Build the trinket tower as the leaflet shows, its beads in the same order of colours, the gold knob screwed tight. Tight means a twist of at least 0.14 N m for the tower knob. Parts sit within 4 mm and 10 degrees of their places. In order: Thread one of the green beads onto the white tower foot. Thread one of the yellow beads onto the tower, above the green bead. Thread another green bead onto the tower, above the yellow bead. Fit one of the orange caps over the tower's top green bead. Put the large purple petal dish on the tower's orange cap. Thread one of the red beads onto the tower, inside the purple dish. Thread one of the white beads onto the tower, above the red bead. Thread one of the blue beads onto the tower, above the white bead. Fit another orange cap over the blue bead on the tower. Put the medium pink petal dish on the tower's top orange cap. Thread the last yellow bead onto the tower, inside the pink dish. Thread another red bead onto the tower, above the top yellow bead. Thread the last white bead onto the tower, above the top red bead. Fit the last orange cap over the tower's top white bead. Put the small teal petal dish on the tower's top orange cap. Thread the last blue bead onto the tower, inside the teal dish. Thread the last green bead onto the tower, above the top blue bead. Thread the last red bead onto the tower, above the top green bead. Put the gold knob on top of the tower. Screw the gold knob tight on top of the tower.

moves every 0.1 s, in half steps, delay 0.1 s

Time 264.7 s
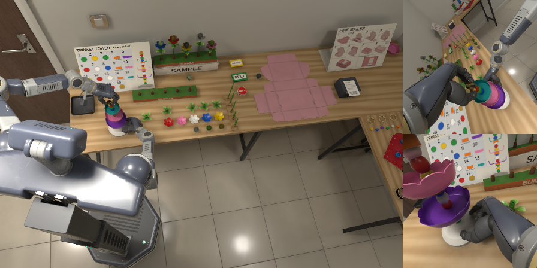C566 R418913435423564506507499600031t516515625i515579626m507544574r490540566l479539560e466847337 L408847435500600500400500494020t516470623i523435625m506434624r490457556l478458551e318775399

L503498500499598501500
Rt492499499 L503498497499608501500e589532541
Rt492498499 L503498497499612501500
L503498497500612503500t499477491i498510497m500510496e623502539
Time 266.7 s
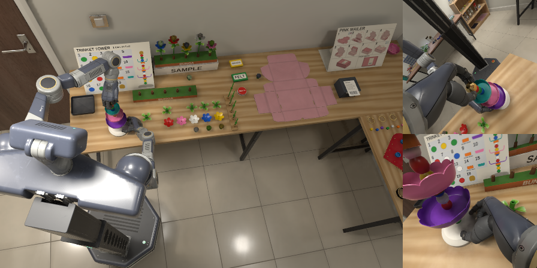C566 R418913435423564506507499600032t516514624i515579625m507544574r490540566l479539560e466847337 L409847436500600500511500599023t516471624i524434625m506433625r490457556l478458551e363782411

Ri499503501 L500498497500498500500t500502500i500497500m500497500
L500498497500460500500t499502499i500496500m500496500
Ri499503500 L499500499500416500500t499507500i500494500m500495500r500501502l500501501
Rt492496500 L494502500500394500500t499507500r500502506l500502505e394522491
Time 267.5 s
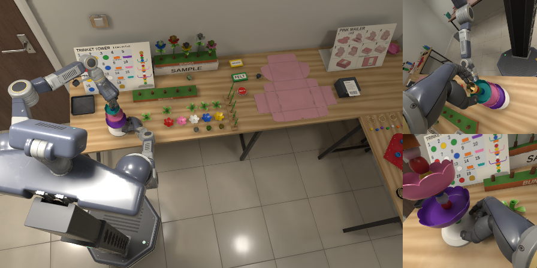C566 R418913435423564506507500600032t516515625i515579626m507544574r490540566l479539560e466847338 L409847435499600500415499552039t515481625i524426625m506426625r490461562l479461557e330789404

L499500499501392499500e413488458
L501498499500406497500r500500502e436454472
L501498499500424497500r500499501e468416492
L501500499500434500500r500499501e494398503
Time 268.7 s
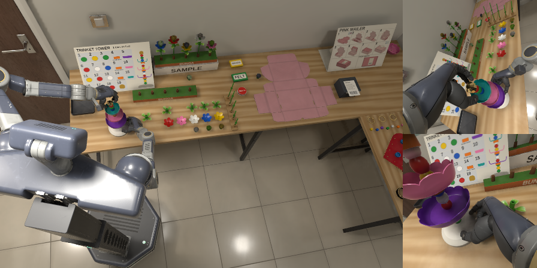C566 R418913435423564506507499600032t516514624i515579625m507544574r490540566l479539560e466847338 L408847435499600499443499418039t515480624i524426625m506426625r490460566l479461560e324760402

L501498501501408499500
Ri500503500 L503500500501398499500e578534535
L503500500501390501500
L503500500500388503500e601536530
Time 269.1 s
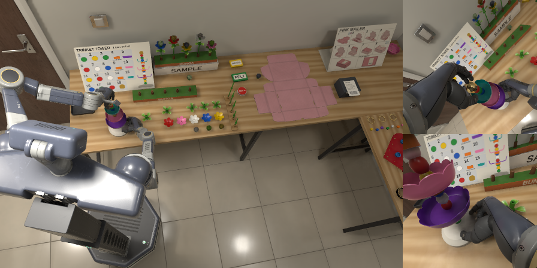C566 R418913435423564506507500600032t516514625i515579625m507544574r490540566l479539560e466847338 L409847436500600500513500401039t515480624i524426625m506426625r490460566l479461560e339768408

L502500496499388501500e600536520
Rt492495499 L500500497500388500500
Ri499503499 L499502496499420501500
L499502496499466501500
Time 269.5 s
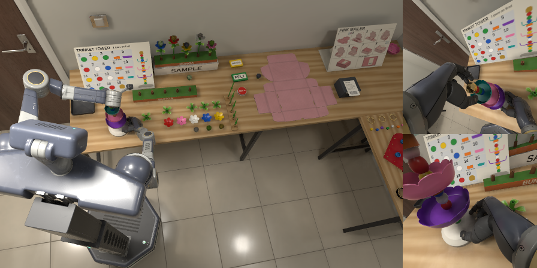C566 R418913435423564506507500600033t516514624i515580625m507544574r490540566l479539560e466847338 L409847435500600500577500436039t515480624i524426625m506426625r490460566l479461560e356776411

hold
Ri499502500
Rt493496500i499501501
Rt497502500i500496500
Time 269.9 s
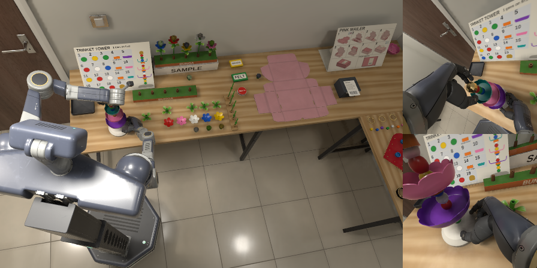C566 R418913435423564506507500600033t516514624i515581625m507544574r490540566l479539560e466847338 L409847435500600500579500438039t515480624i524426625m506426625r490460566l479461560e356776411

Rt499508500i501491500m500500497r500500498l500500498 Lt500495501i500505501m500506500
Rt499510499i501489499r500500497l501500497 Lt500494500m500505500
Rm500500497r500500497 L499498501500502500500t501488498i499505499m500506498r500500499l500500499
Rt498508499i499492499m500500497r500500497l501501497 Lt500496500i500505500m500505500r500500501l500499500
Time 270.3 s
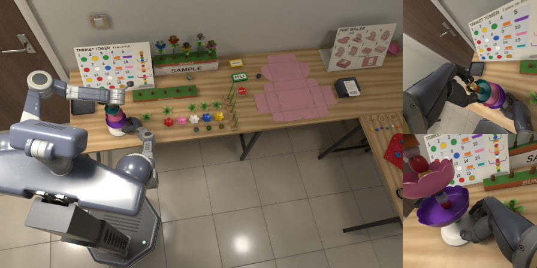C566 R418913435423564506507499600029t518517624i516578625m507544571r490540563l479539557e466847338 L409847435500600500578500438027t515474624i524431625m506431625r490460565l479461559e356776411

Rt498503500i499496500m500500497r500500497 L497500500500502500500t500497500i500505500m501500500r500500501l500500501e501490501
Rt498502500i499497500m500500497r500500497l500500498 L499500499500502500500t500496499i500502499m500502499l501500500e500492500
Rt497501500i499498500r500501498l500501499 L500500497500516500500t502479493i499507497m500508496r500500498l500500498
Rt497500500i499499500m499500500r500501500 L499500499500556500500t503470488i498512495m499514494r500500497l501500497
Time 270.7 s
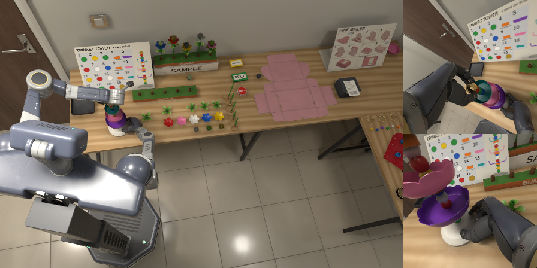C566 R418913435423564506507499600028t518517624i516577625m507544567r490541560l479540554e466847337 L409847435499600500571500429022t516470623i524434625m506433624r490460565l479461558e355775411

Rt497499500i499500500m500500502r500501502l500500501 L497498500500592500500t502477492i498511497m500511496r500500497e431466493
Rm500500503l500499502 L497496500500608500500t501477492i498511497m500512496r500500497l501500497
Rm500500503r500500502l500499502 L497496500499610499500t501474490i498513497m500513496r500500497e403464477
Rt497498500i499500500r500500502l500499502 L499498499499610499500t501470487i498514495m500515494r500500497l500500498e401464469
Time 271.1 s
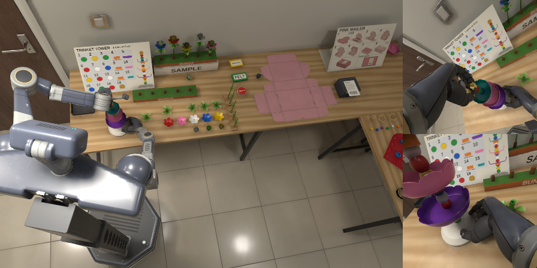C566 R418913435423564506507499600028t518518624i516578625m506544570r490541562l479540556e466847338 L409847435499600499509500400021t517470624i523435625m506434624r490460562l479461556e338768408

Rm500500502 L499498499500606497500t502467485i498516495m500516494r500500497l500500498e412466464
Ri499501500r500500502l500500501 L499498499500596497500t501469486i499514495m500514494l500500498
L499498499499586499500t500471488i499513496m499514495r500499497l500499498e463458474
Rm500500501l500500501 L501498499499574499500t500473489i498512496m499513495l500499498e496440484
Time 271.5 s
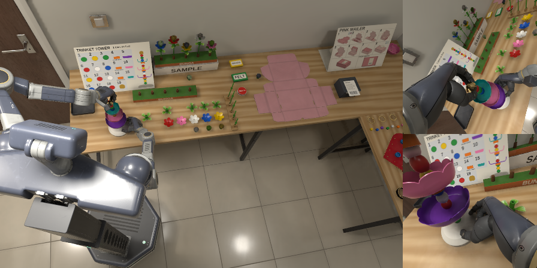C566 R418913435423564506507499600029t518517624i516577625m506544572r491541564l478539558e466847337 L408847435499600500440499420020t517470623i524435625m506434624r490460558l479460553e324759401

L503498500499556499500t500474490
L501496501500544500500t499478492i498509497m500511496r499499499l500499499e513466496
L501498501501540499500t498484495i499506499m501507498l500499499
L501498501501540499500r500499499e461558495
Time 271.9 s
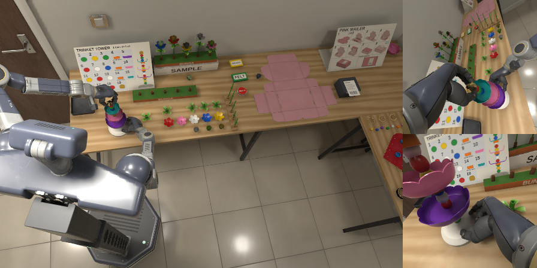C566 R418913435423564506507499600028t518517624i516578625m506544572r491541564l478539558e466847338 L408847435499600500415500447021t517470624i523435625m506434624r490459557l478459551e325753400

L500498500500542500500t498481494i499508498m500508497r500498499l500499499
L500498500499552501500t498479492i499509497m500510496
L500498500499562501500t499477491i499510496
L501498499500566500500t499476491i499510497m500511496e505580506
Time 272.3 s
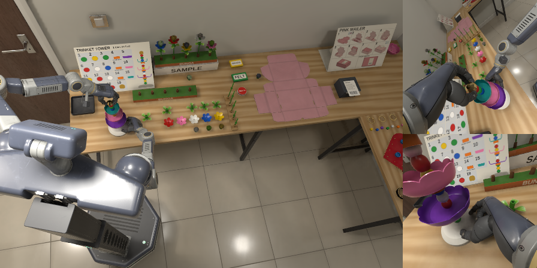C566 R418913435423564507507499600029t518517624i516578625m506544572r491541564l478539558e466847337 L408847436500600500401500488020t517470624i524435624m506434625r490457556l478458551e317772399

L501498499500580500500t499474490i498511497m500512496
L503498497499598501500t499473489e564552531
L503498497499608501500t499474490
L503498497499612501500t499475491e610514543
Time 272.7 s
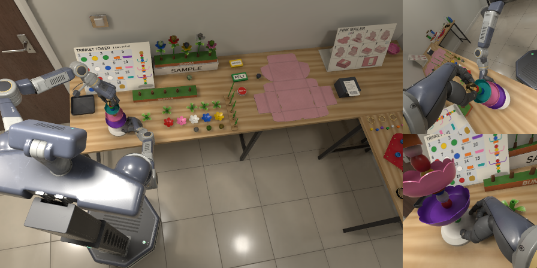C566 R418913435423564507507499600029t518517624i516578625m506544572r491541564l478539558e466847338 L408847436500600501412500547020t516470624i523435625m506434625r490457556l478458551e328783404

L503498497499614501500t499477491i499510497m500511496
L503498497500612503500t498478492e628490530
L502500496500612503500t498479492i499509497m499510496
L502498496500612503500e624486508
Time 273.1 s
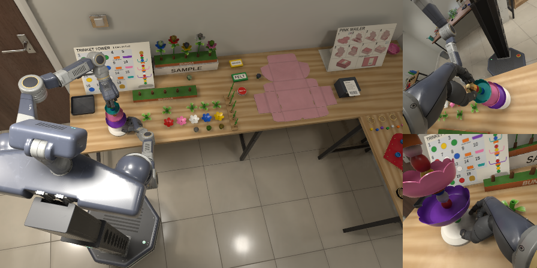C566 R418913435423564506507499600029t518517624i516578625m506544572r491541564l478539558e466847337 L409847436501600501475500597020t516470624i524435625m506434625r490457556l478458551e353782410

L502498496498580504500t498480493
L502498496498534504500t498478492
L499498496500508503500m500511496
L496498496
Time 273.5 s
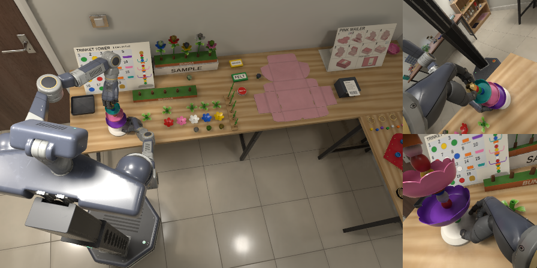C566 R418913435423564506507499600029t518517624i516578625m506544572r491541564l478539558e466847337 L409847436501600499511501599020t516470624i524435625m506433625r490457556l478458551e364781411

hold
hold
hold
Le501510499
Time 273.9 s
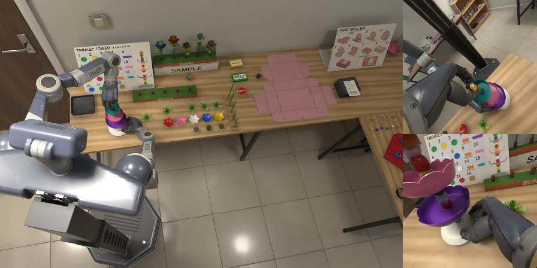C566 R418913435423564506507499600029t518517624i516578625m506544572r491541564l478539558e466847337 L409847436500600499511501599020t516470624i524435625m506434625r490457556l478458551e364781411

Le500518497
Lt499486496i499506499m500507498
Lt500498500i500501500m500501500
L500498497501502501500t500501500i500499500m500499500
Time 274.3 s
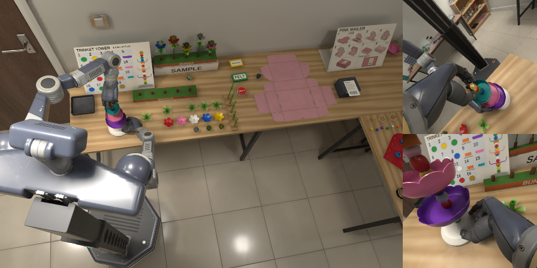C566 R418913435423564506507499600029t518517624i516578625m506544572r491541564l478539558e466847337 L408847436500600499511501599022t516471624i524435625m506433625r490457556l478458551e363783410

Lt500502500i500497500m500497500
L501498499500486500500t499502500i500496500m500496500
L501500499501442499500t499506500i500494500m500494500r500501501l500501501
L497500497501404499500t499507500i499493500m500496500r500501502l501503503e407518499
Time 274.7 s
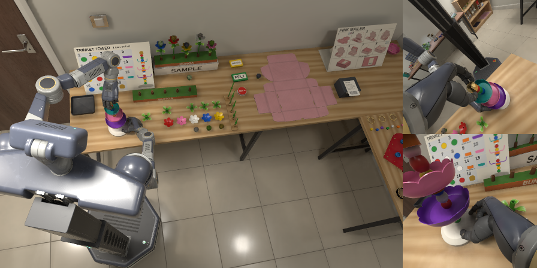C566 R418913435423564506507499600029t518517624i516578625m506544572r491541564l478539558e466847338 L409847436500600500493500600030t516475624i524430625m506429625r490457556l478458551e359784410

L493500498500390500500i499496500r500502506l500501504
L494500497500388500500i500499500r500501504l501502504
L499498499501388499500m501500500r500502504l501501505
L500498497500388497500r500502503e390516457
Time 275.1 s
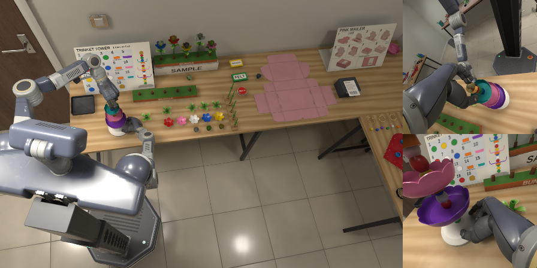C566 R418913435423564506507499600029t518517624i516578625m506544572r491541564l478539558e466847337 L409847436499600501416499554039t515480624i524426625m506427625r490460562l479461557e334790405

L500498497500390497500r500501503l500499503
L500500497500396497500r500500502l500500502e424480464
L500500497501412499500e447438481
L500498497500424500500r500499501e473394497
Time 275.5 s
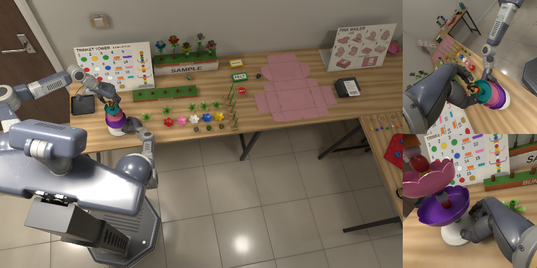C566 R418913435423564506507499600029t518517624i516578625m506544572r491541564l478539558e466847337 L408847436499600501401499486039t515480624i524426625m507427625r490461565l479461559e317784398

L501500499500432500500r500499501e508368509
L501500499500444497500r500499501e535372511
L501498499500456497500
L501498499500460500500
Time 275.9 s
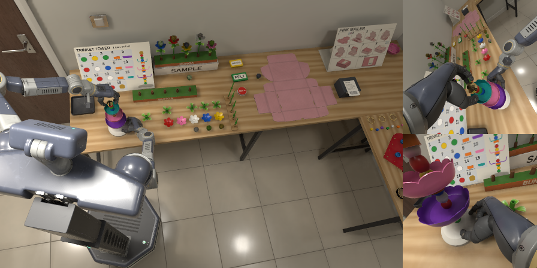C566 R418913435423564506507499600029t518517624i516578625m506544572r491541564l478539558e466847337 L408847436499600500414500449039t515480624i524426625m507427625r490460566l479461559e322757400

L502498496500462500500
L502498496499462499500e525476504
L502500496499458499500
L501500499500440500500
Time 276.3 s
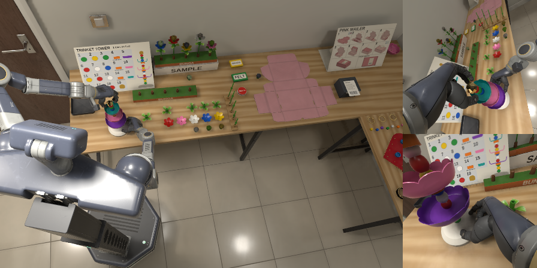C566 R418913435423564506507499600029t518517624i516578625m506544572r491541564l478539558e466847337 L408847435499600500430499429039t515480624i524426625m507427625r490460566l479461559e327752401

L501500501500422500500e510550520
L501498501501408499500e543540529
L503498500503398500500
L504498499501392501500e591534534
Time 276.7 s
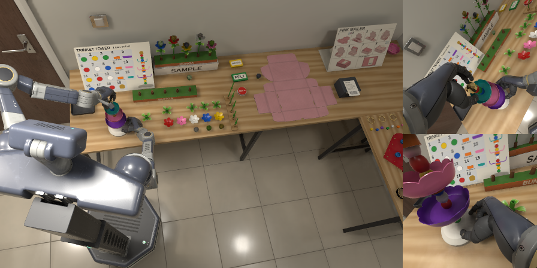C566 R418913435423564506507499600029t518517624i516578625m506544572r491541564l478539558e466847338 L408847436500600500488500401039t515480624i524426625m507427625r490460566l479461559e334761406

L501500499500388500500
L501500499500388500500e595538521
L500502497499388501500e591538514
L502502496499412501500
